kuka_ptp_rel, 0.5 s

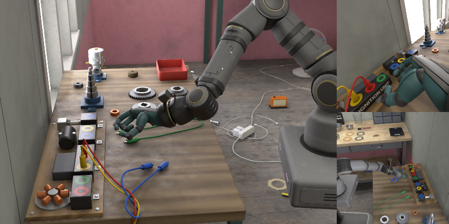R joints 36 46 64 119 40 -56 14, 591 131 90, 71 52 -48, 58 -82 -3, 16, tips 14 20 90, 14 60 91, 5 37 62. Torso joints 505. Camera 371 1163 645, 9 -90 -43, -100 -9 0

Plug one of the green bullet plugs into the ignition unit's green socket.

PTP_REL {A1 21.68, A2 -19.42, A3 5.81, A4 5.83, A5 24.15, A6 19.98, A7 -24.70}
GRIP(16.1)
SET_torso({t1 -1.1})
